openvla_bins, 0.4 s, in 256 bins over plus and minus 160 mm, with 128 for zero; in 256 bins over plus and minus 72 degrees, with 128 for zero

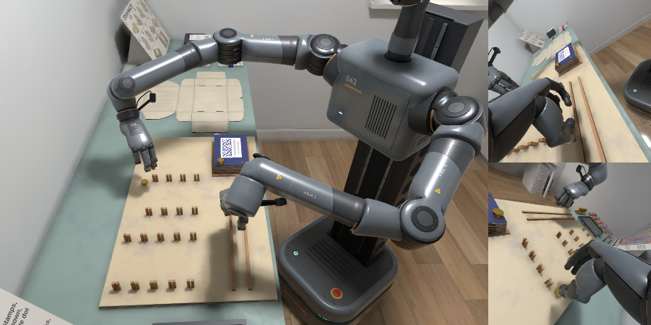R -294 -3 1084, -2 77 64, 48 57 -66, 31, tips 17 23 123, 26 71 125, 6 70 124, -13 40 66. L -16 151 955, -2 75 66, 28 64 -72, 12, tips 17 -26 107, 26 -67 109, 6 -44 74, -13 -40 67. Base. Camera 814, 3 -76 -65

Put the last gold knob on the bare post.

115 154 146 128 136 134 83 128 128 128 128 128 128 128 128 128 128 128 128 128 128 128 128 128 128 33 128 128 128 128 128 128 128 128 128 128 128 128 128 128 128
